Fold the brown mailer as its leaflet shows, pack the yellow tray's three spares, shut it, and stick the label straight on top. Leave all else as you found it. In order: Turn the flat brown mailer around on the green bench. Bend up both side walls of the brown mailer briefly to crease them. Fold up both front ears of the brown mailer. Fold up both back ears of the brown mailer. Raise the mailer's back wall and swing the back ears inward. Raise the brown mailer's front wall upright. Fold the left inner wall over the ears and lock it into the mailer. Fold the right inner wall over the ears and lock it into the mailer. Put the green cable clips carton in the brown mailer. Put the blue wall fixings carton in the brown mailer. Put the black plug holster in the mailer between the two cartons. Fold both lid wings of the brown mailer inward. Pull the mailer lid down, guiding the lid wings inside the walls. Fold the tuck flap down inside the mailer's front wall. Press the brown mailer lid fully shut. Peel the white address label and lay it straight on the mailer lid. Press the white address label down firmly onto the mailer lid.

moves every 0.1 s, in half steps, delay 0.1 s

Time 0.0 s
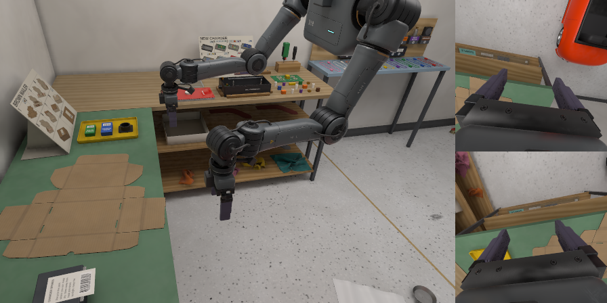C534 R443664539500600500526500404094e529604568 L499661408500600500526500404094e578613450

hold
B504499505
B516497519
B531494536
B544492551
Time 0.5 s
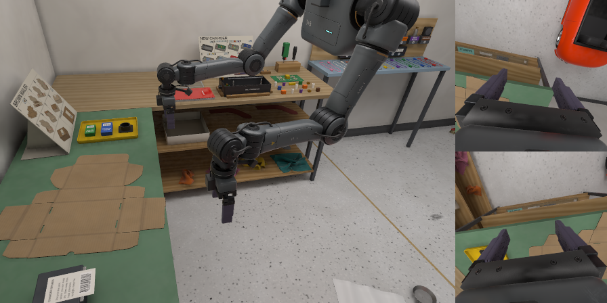C534 R437665530500600500532500405094e520604564 L499661402500600500532500405094e576613449

B552492560
B554492563
B551492560
B543493551
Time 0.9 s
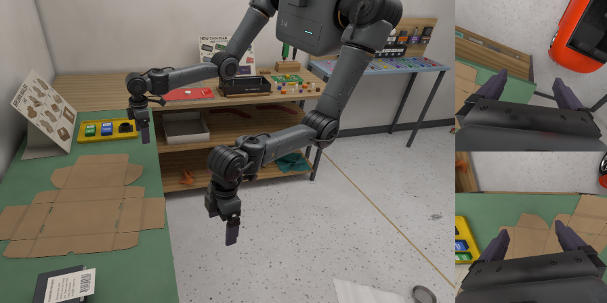C534 R416664495500600500549500413094e492604544 L501661381500600500549500413094e568613442

B532494537
B514498520
hold
hold
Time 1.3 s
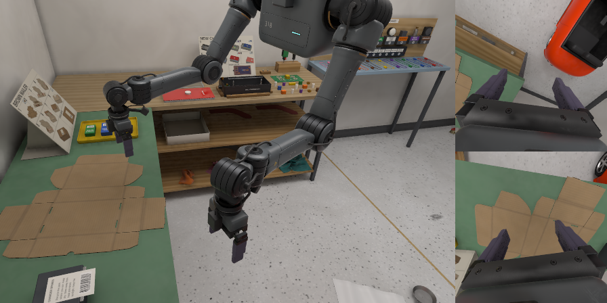C534 R411664481500600500555500417094e482604535 L504661373500600500555500417094e566613439

hold
hold
hold
hold
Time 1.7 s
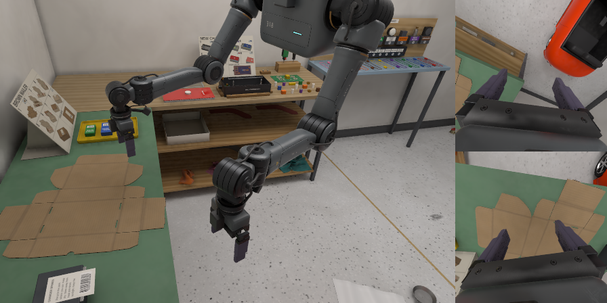C534 R411664482500600500555500416094e483604536 L504661374500600500555500416094e566613439

hold
hold
E491497
E468488
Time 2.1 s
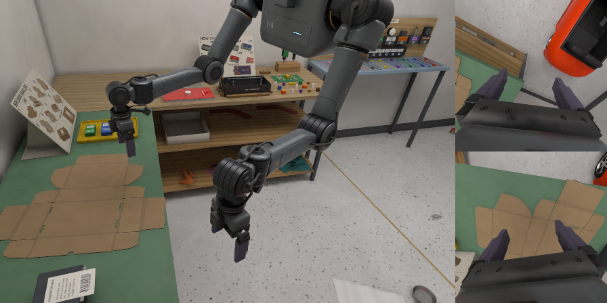C534 R411664481500600500555500416094e483604536 L504661374500600500555500416094e566613439

E436477
E409467
E397464
E406467
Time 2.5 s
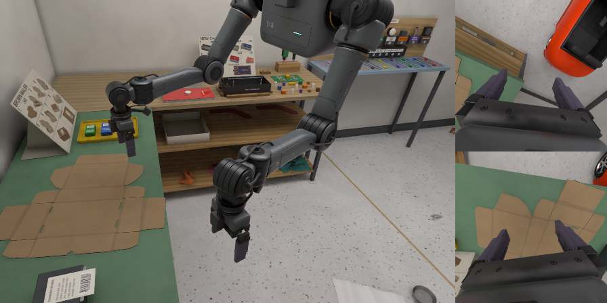C534 R411664481500600500555500416094e483604536 L504661374500600500555500416094e566613439

E435477
hold
hold
hold
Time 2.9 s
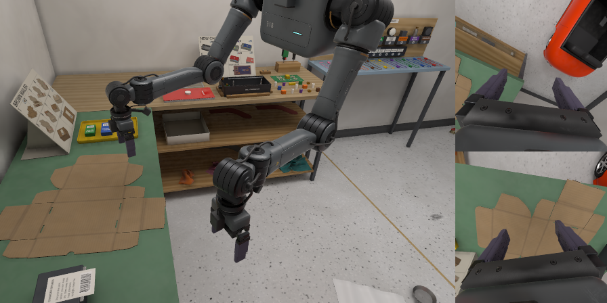C534 R411664481500600500555500416094e483604536 L504661374500600500555500416094e566613439

hold
hold
hold
R502490501497508508460 L484498502492510504460
R503480502495518516460 L471496505486520510460
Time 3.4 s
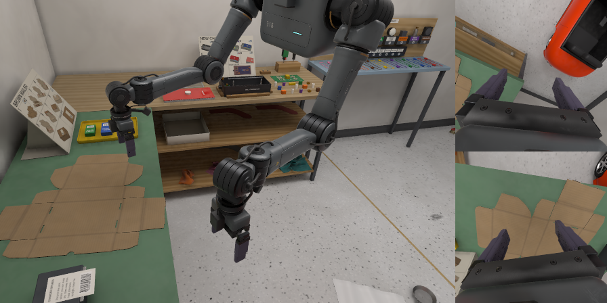C534 R411663481498600499553500415094e484605537 L503660374499600498552499415094e567613439

R506476506493522522460 L462496511488526507460
R507472504492524523500 L456494512492530502500
R506470502490524522500 L453492510492532502460
R505470503490524522460 L452494511491532503460
